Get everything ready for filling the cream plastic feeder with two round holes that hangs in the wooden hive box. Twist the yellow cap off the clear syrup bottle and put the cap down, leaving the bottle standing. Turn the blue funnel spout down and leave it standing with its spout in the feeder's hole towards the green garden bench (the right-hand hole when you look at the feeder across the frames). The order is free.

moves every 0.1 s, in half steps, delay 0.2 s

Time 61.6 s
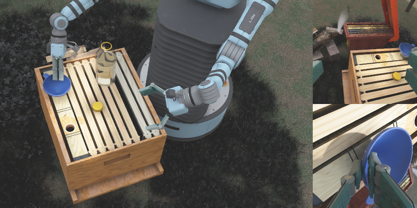C555 R435861525500585447498447415009e478787589 L521797446414551496483480596120e597780501

hold
R500500500502500500513
hold
hold
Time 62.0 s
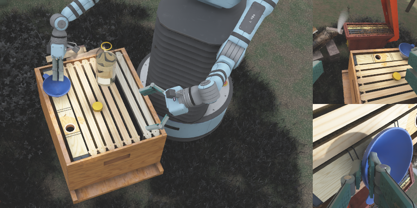C555 R434861525500585447498447415010e479787588 L521797446414551496483480596120e597780501

hold
R500494504500500500514
R498484512
R496468520
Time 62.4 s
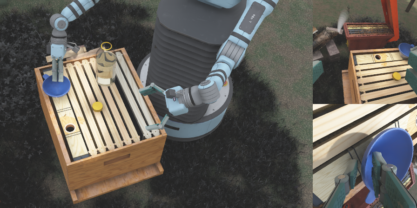C555 R434861525500585448498448415024e479787588 L521797446414551496483480596120e597780501

R496450528498500500500
R498434530498500500540
R500424524498500498540
R502418514500500498540
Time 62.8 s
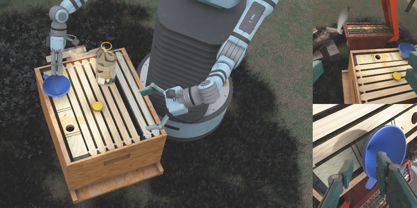C555 R434853530499585447498447415038e477785597 L521797446414551496483480596120e597780501

R502414504500498498540
R502422500500498498540
R504438498
R504460498
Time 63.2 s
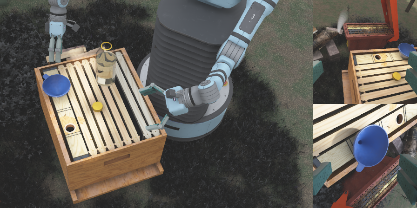C555 R434835533499585448498448415106e470773609 L521797446414551496483480596120e597780501

R502482498
hold
hold
hold
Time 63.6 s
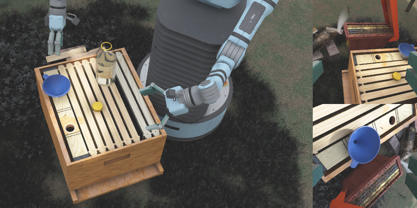C555 R435828533500585448498448415120e467764612 L521797446414551496483480596120e597780501

hold
hold
hold
hold
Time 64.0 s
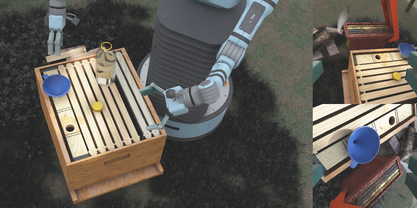C555 R434828533500585447498447415120e467765612 L521797446414551496483480596120e597780501

hold
hold
hold
hold
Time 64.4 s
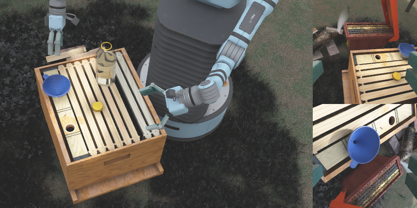C555 R434828533500585447498447415120e467765612 L521797446414551496483480596120e597780501

hold
hold
hold
hold
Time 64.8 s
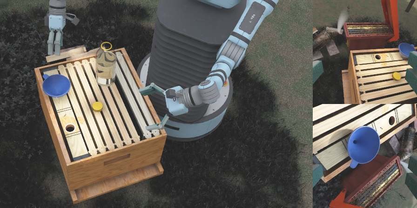C555 R434828533500585447498447415120e467765612 L521797446414551496483480596120e597780501

hold
hold
hold
hold
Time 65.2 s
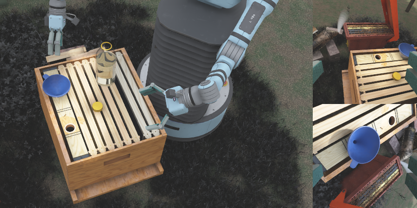C555 R434828533500585447498447415120e467765612 L521797446414551496483480596120e597780501

done
